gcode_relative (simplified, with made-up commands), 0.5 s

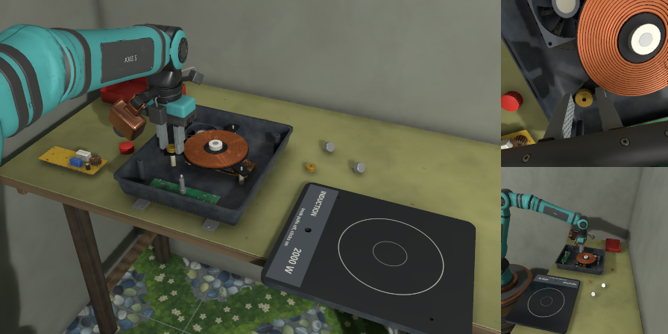R 670 366 54, 0 0 -100, 31 -95 0, 31. Base. Camera 175 -365 639, 57 56 -59, 71 -70 1

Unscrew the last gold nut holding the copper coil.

G91 G1 X0.0 Y-0.3 Z0.7 A-0.1 B0.1 C-41.4 S31.0
